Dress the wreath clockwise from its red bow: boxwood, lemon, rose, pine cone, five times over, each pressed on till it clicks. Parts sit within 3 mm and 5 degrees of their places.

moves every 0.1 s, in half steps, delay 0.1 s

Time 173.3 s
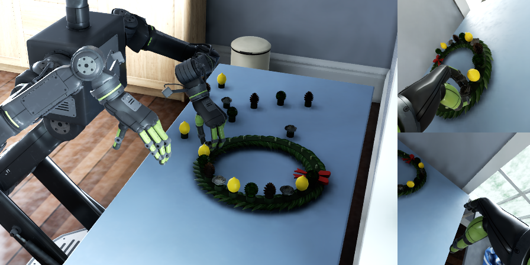C530 R468676538500600500595500469096t515488623i521606624m504606625r487607622l472604602e382668533 L508737644501600500431500572027t514474624i523432625m506431624r490457556l478458551e504707736

L500530502t504468488i499515496m499514495
hold
L500528502502500504500
hold
L500524504t504475492i498510497m500510497
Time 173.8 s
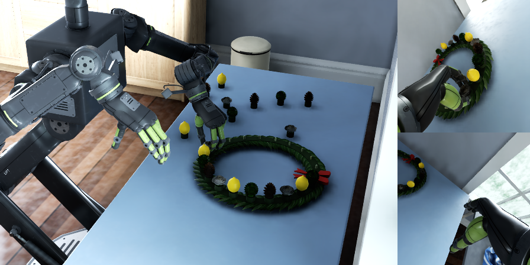C530 R468676538500600500595500469096t515488623i521606624m504606625r487607622l472604602e382668533 L508737644501600499431502572026t513475624i524434625m506432623r490457556l478458551e504708736

L498512504t501491498i499503499m500503499
L498500502t500501500i500499500m500499500
L500498502t500504500i500497500m500498500
L498498502t500505500i500495500m500496500
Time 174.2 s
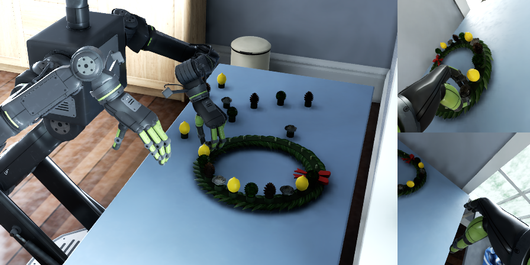C530 R468676537500600500595500469096t515488623i521606624m504606625r487607622l472604602e382669533 L508737644500600500431500572030t513476624i524432625m505430624r490457556l478458551e504707735

L498490504t501506500i500493500m501493501r500500503l501502502
L498478504t501504500r500501504l501503503
L500460502i499497500m501498501r500502507l501502506
L502444506r500501504l500501505
